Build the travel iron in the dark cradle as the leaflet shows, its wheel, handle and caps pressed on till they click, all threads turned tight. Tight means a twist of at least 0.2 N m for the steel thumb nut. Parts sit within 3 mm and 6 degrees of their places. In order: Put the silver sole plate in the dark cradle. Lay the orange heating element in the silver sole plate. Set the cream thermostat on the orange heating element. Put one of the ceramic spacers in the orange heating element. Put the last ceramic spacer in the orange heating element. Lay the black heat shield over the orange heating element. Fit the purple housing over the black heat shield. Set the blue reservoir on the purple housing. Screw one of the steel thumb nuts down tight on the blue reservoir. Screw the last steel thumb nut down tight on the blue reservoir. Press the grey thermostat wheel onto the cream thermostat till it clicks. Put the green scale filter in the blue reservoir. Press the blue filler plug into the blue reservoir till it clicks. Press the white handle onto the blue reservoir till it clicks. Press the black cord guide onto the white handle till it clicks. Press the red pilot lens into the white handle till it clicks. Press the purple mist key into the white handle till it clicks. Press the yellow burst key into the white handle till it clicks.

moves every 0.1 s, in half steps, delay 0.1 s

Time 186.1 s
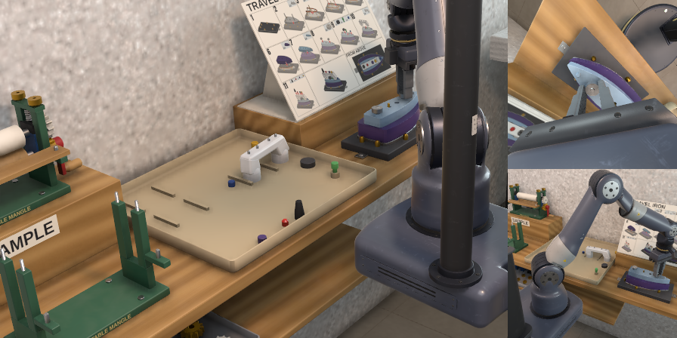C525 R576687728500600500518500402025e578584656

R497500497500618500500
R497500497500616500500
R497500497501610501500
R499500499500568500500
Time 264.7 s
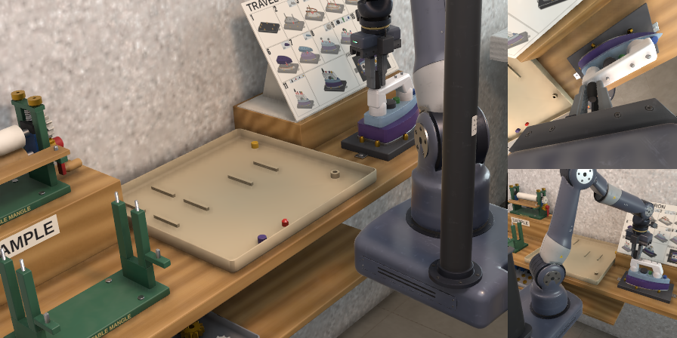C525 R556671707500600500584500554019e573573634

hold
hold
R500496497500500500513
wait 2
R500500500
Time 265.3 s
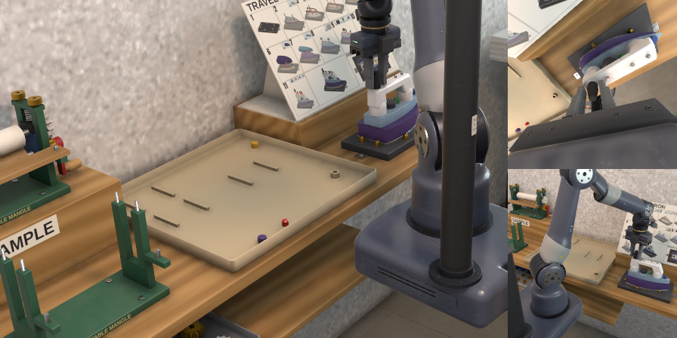C525 R556671707500600500584500554032e573573634

R501492501
R500474500
R500450497
R499430496
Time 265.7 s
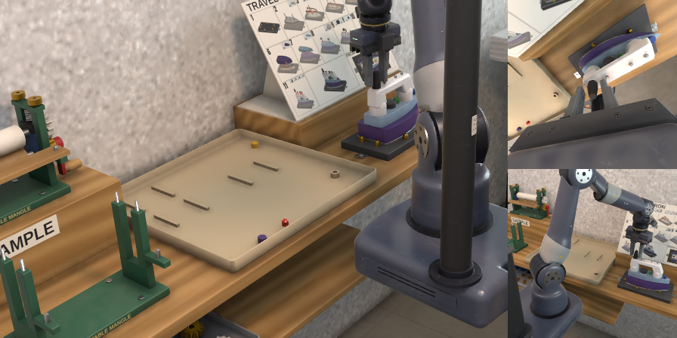C525 R556668707500600500584500554032e573572633

R490438482500502500496
R474470458
R460504435499502499500
R449528420499504499500
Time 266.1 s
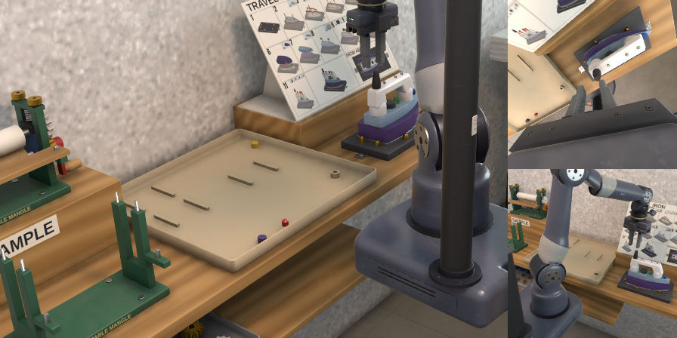C525 R554657703500600500585500553028e574570626

R445540413500506500500
R445542410501506501500
R444542409499506501500
R442544410499504501500
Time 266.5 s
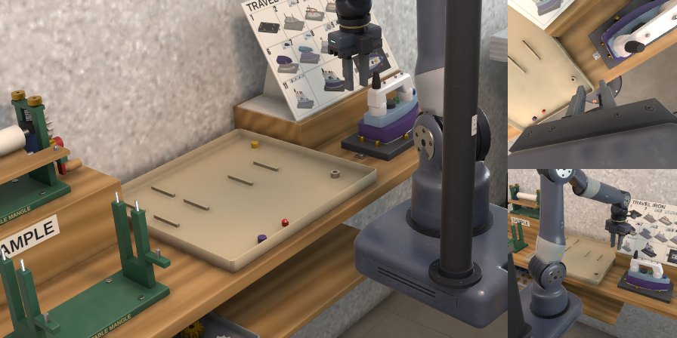C525 R542665684501600500586499550028e574568616

R444544412499504501500
R444542412499506501500
R444542412
R444544412499504501500
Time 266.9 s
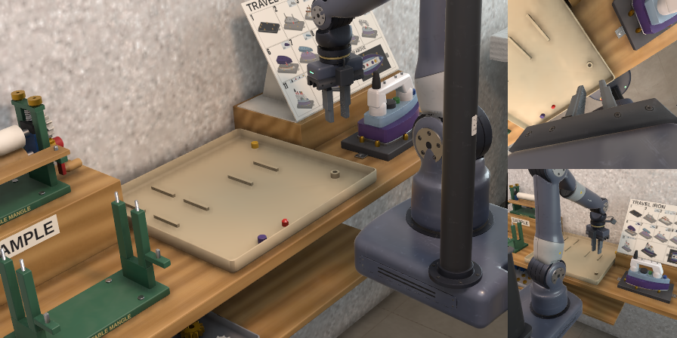C525 R530674665501600500588500547028e573568611

R444544412499506501500
R442544410499506501500
R442542410499504501500
R441544409499504501500
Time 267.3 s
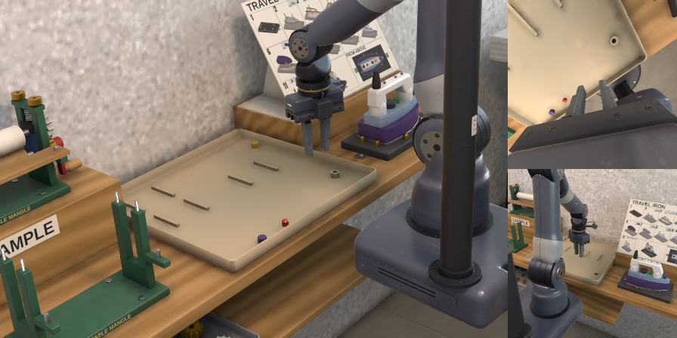C525 R518684645501600500590499543028e569568611

R444542412499506501500
R445542416499506501500
R452534429500504503500
R465524450
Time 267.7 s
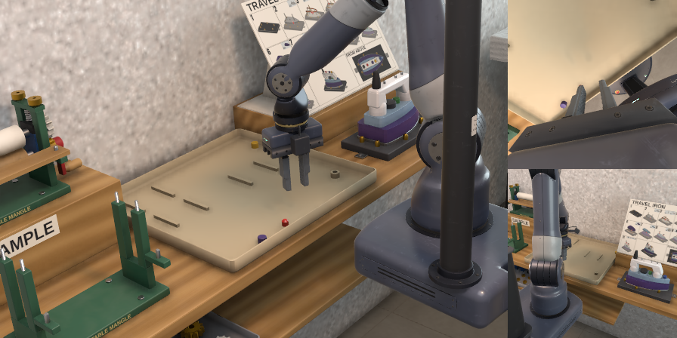C525 R505693626501600500592499540028e557570610

R481514473499502501500
R491506492
R499500499
hold
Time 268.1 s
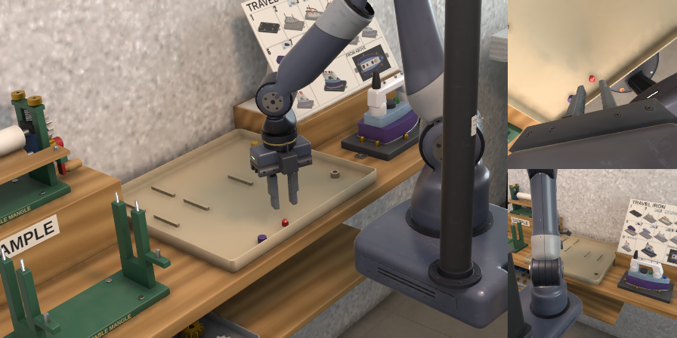C525 R500697618500600500592500538028e552571609

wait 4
R501500501
hold
hold
R501514501
R501528501
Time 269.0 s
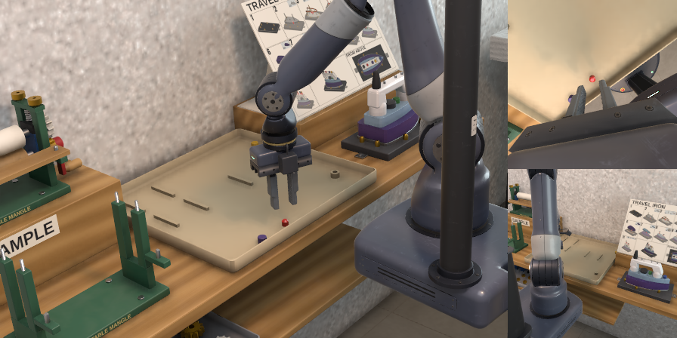C525 R500697618500600500592500538028e552571609

R500532500
R501530499
R503528500
R503524500
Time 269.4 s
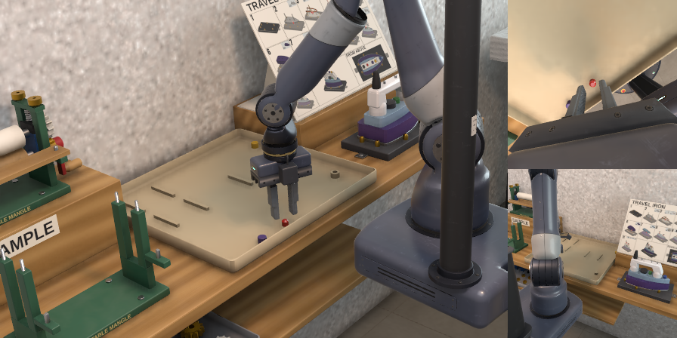C525 R500703618500600500592500538028e546574610

R503512500
R501504501
hold
hold
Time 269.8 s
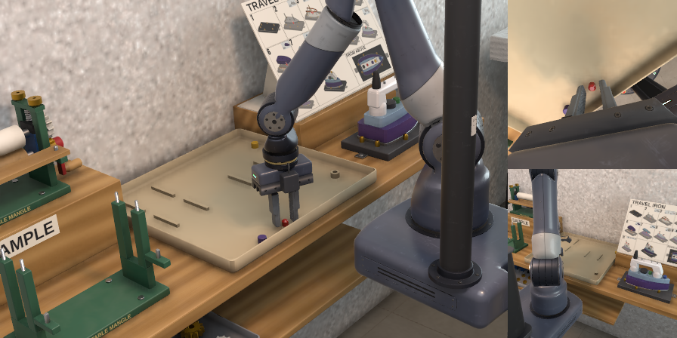C525 R501707618500600500592500538028e542575611

R501498499500500500472
hold
hold
R501500501
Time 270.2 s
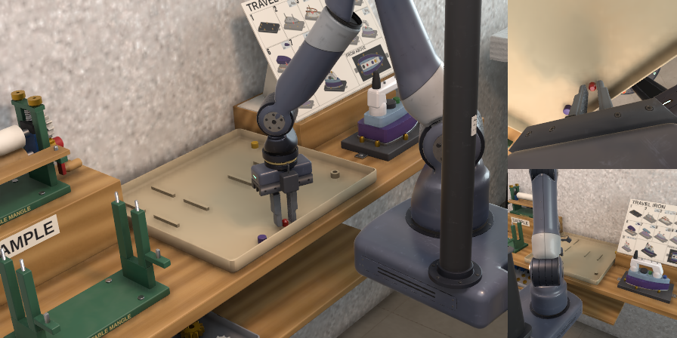C525 R500707618500600500592500538016e542575611

hold
hold
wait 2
R501482501
R504464504
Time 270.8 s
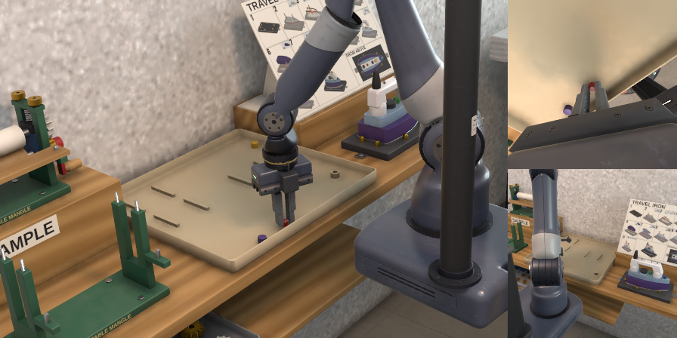C525 R500707618500600500592500538013e542575611

R517448514500502500500
R533440529500506500500
R552444550500512500500
R563454561500514500500
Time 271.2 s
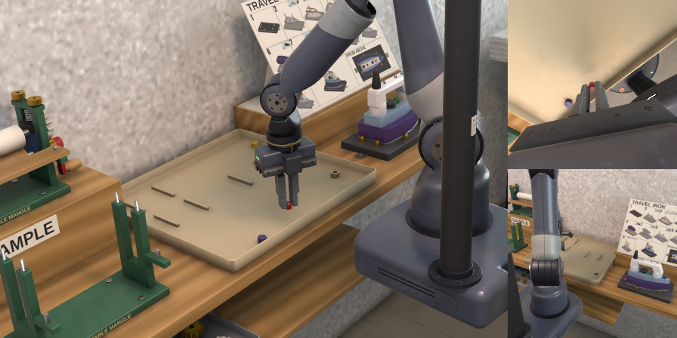C525 R504697621500600500593500537013e554571610

R556468554500512500500
R543478542501508499500
R536482538501506499500
R534480539501508499500
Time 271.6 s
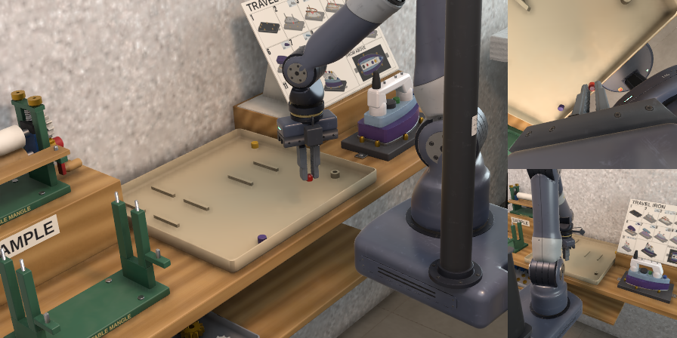C525 R515689633499600499596501529013e567568609

R546472553501512499500
R559466571500514500500
R565462580500516500500
R565458583501516499500
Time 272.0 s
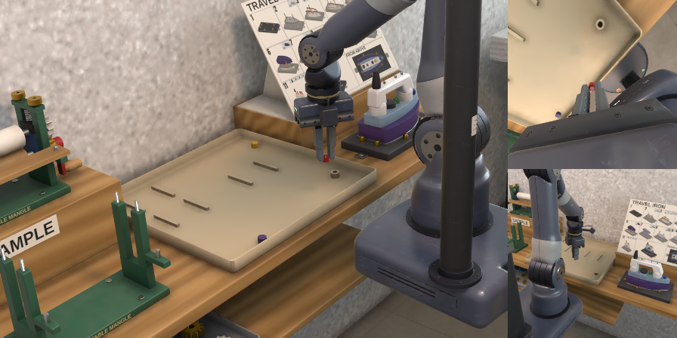C525 R525683644499600500598501521013e575567607

R563458587500516497500
R559460588500516497500
R556462588501516499500
R556460591501516499500
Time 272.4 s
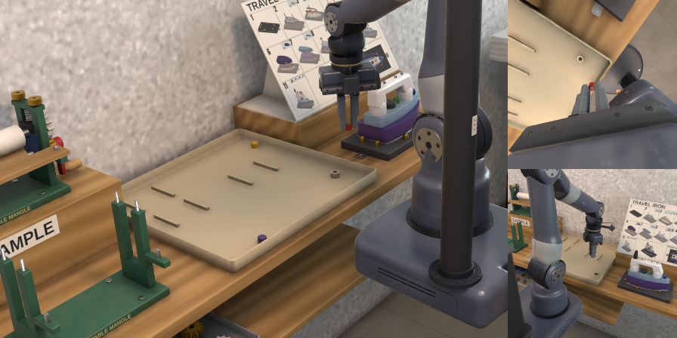C525 R538674662499600499600501509013e577567606

R552460593501516499500
R548460591501516499500
R542464586501514499500
R536468574500512500500
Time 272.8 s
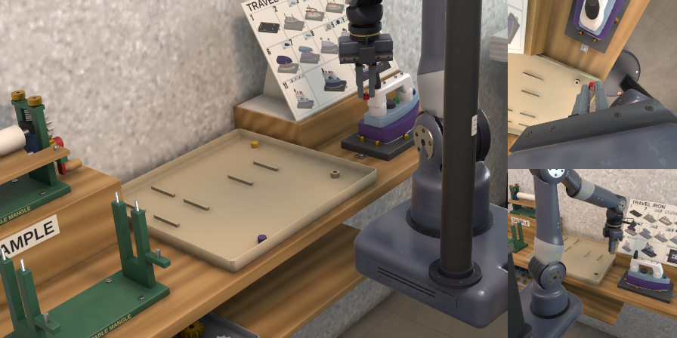C525 R549665682500600500600500497013e576568612

R523478553500508500500
R518484539501506499500
R522476549501508499500
R526468568500512500500
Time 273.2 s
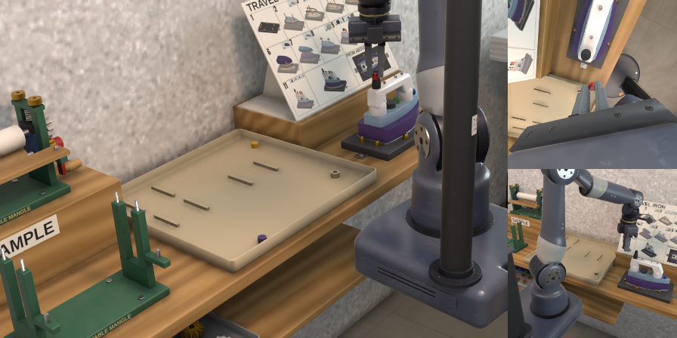C525 R555660695500600500599500490013e575569620

R529470576500512500500
R526484570500510500500
R519520546500508500500
R510554524
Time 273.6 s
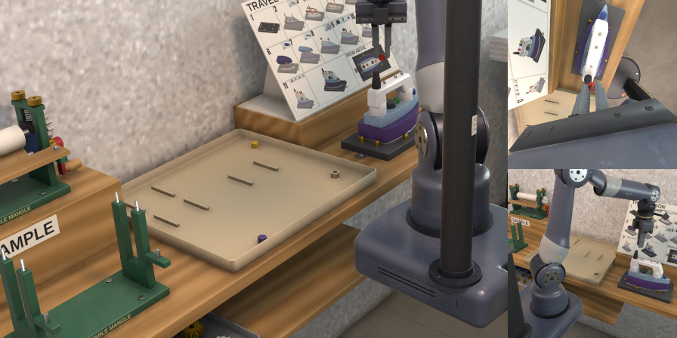C525 R561655710500600499598500482013e575571631

R503558508
R501544501
R501522499
hold
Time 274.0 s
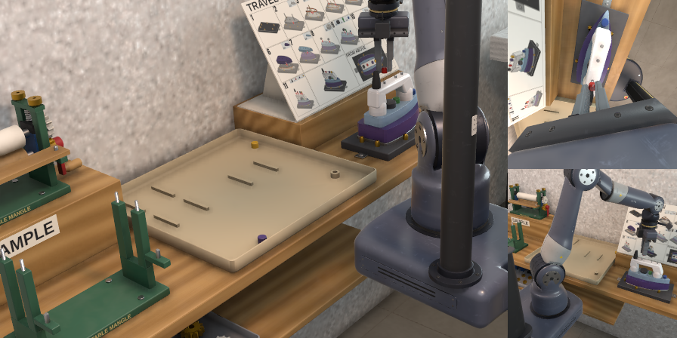C525 R562665714500600499598500480013e574574637

R500500497
hold
hold
hold
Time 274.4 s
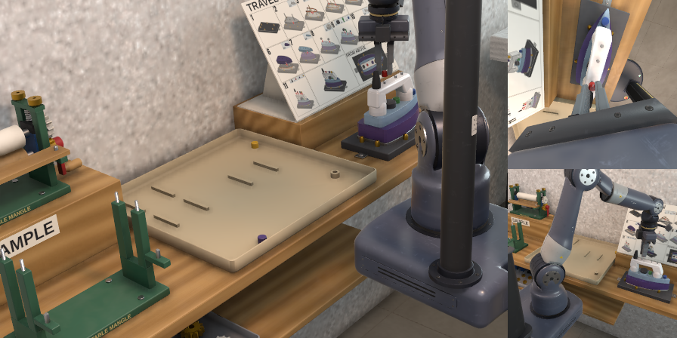C525 R562666713500600499598500480013e574574637

hold
R500498497
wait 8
R500506500
R500514500
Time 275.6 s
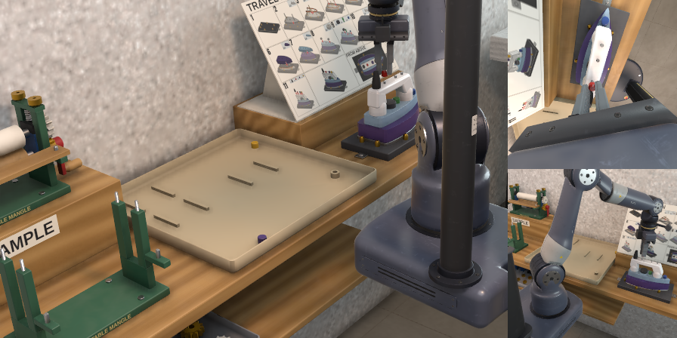C525 R562666713500600499598500480013e574574637

R500516500
R500514500
R501514499
R501514499
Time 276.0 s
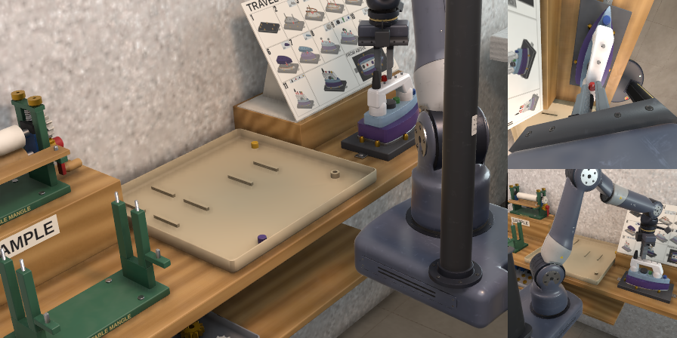C525 R562669713500600500598500480013e574574638

hold
R500516497500500500500
hold
hold
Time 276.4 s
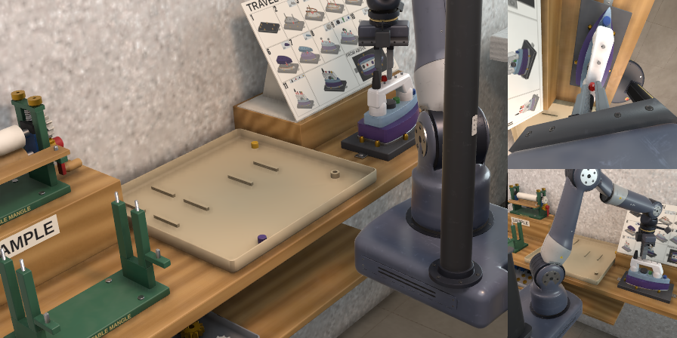C525 R562669713500600501598501480013e574574638

R500510497
R501506496
R500506494
R498506493
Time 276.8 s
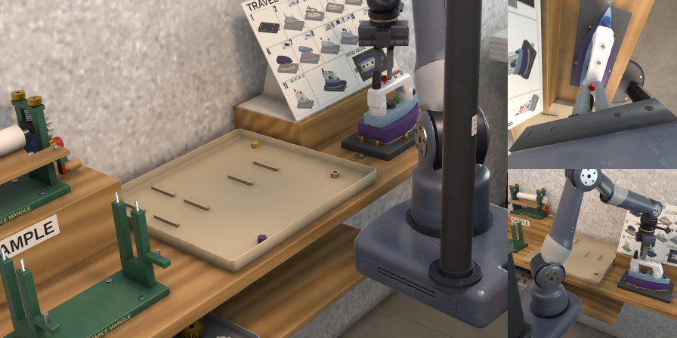C525 R562670713500600500598500480013e574574638

R497500497
R497498500
R500498503
R501498504
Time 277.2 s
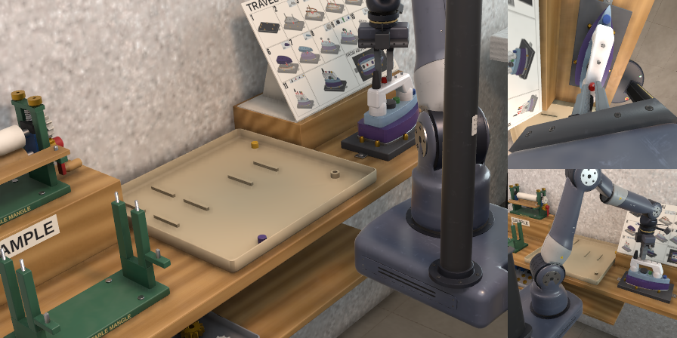C525 R562670713500600500598500480013e574574638

R504498501
R504498499
hold
R499498499
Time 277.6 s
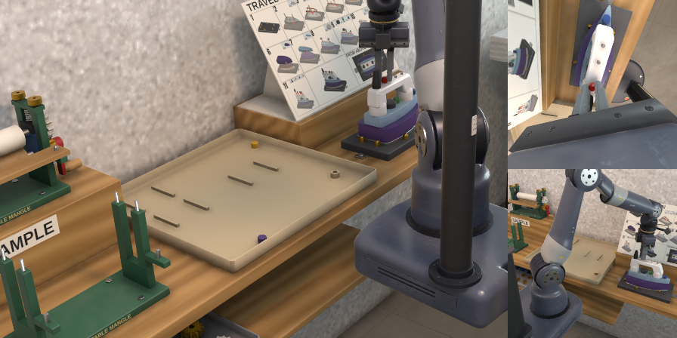C525 R562670713499600500598501480013e574574638

hold
hold
R500502500
R501504499
R501504499
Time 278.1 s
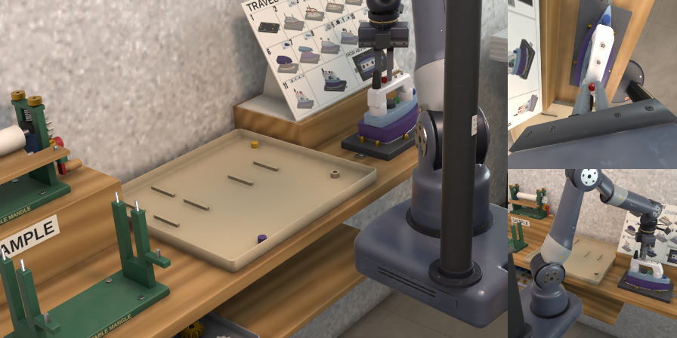C525 R562670713500600500598500480013e574574638

R500504500
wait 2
R500508500
R501514499
R501516499
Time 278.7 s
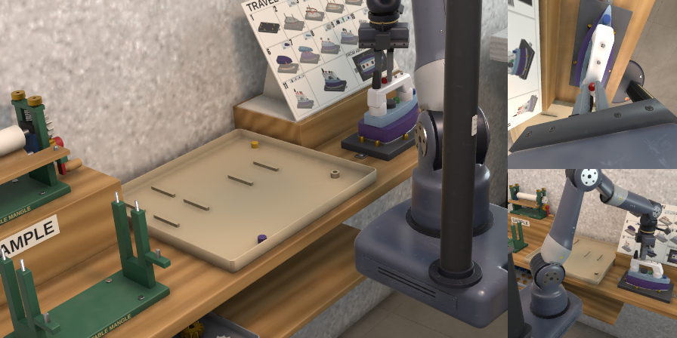C525 R562671713500600500598500480013e574574639

R500520500
R500526500
R501528499
R501528499
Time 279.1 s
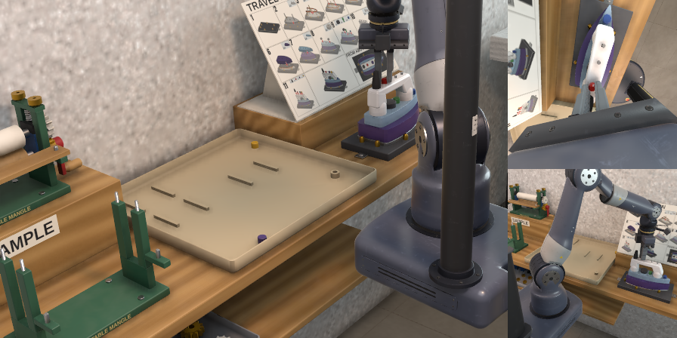C525 R562671713500600501598501480013e574574639

hold
R500526500
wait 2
R500518500
R500512500
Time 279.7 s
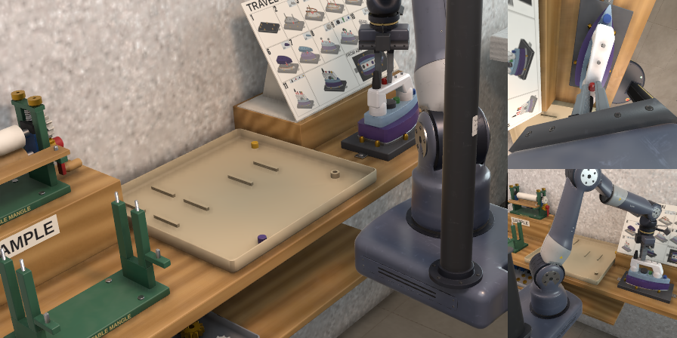C525 R562671713499600501598501480013e574574639

R501504499
R500498497
R500496497
hold
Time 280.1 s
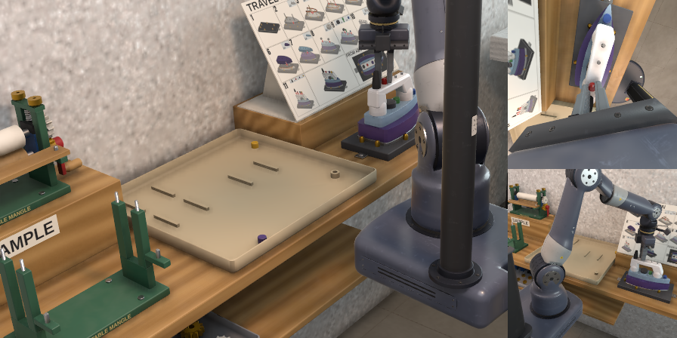C525 R562671713500600500598500480013e574574638

hold
hold
R500496500500500500513
hold
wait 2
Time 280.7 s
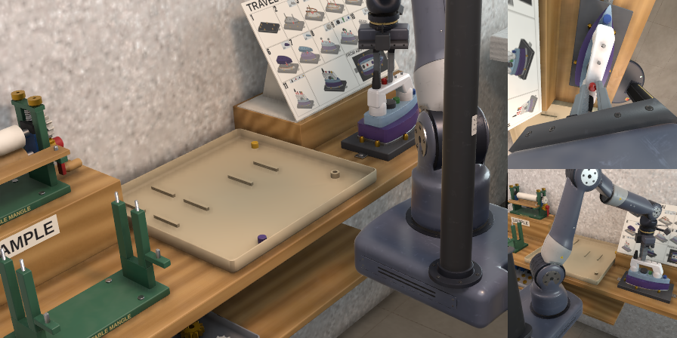C525 R562671713500600500598500480022e574574638

R501492499
R501478499
R500456497
R499432496
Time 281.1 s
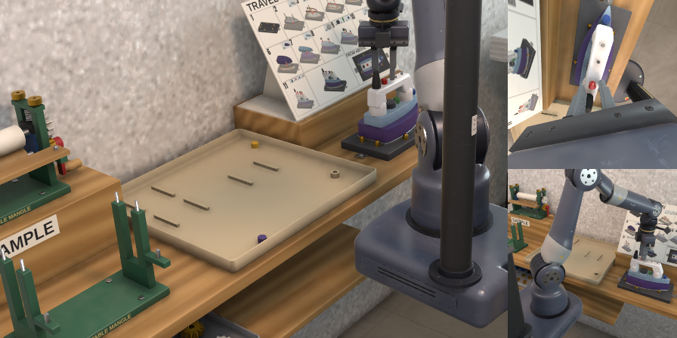C525 R562669713500600500598500480026e574574637

R490436485500498500503
R477458464500496500500
R462488441499492499500
R452514426500490500500
